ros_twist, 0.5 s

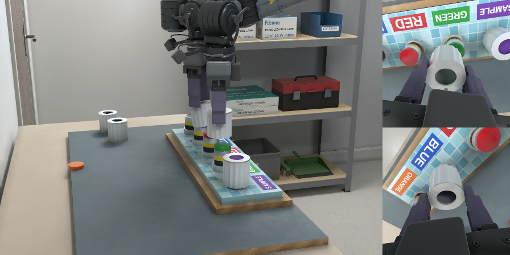R 143 46 161, 0 -1 -100, 60 80 -1, 54. L 144 222 168, -1 0 -100, 32 95 -1, 53. Base. Camera 467 1295 474, -23 -93 -29, -97 24 -1

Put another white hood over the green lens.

right_twist: {linear: {x: -0.005, y: 0.004, z: -0.004}, angular: {x: 0.00, y: 0.01, z: 1.51}}
right_gripper: {position: 0.046}
left_twist: {linear: {x: -0.008, y: 0.031, z: -0.015}, angular: {x: 0.00, y: 0.00, z: 0.22}}
left_gripper: {position: 0.046}
cmd_vel: {linear: {x: 0.000, y: 0.000}, angular: {z: 0.000}}
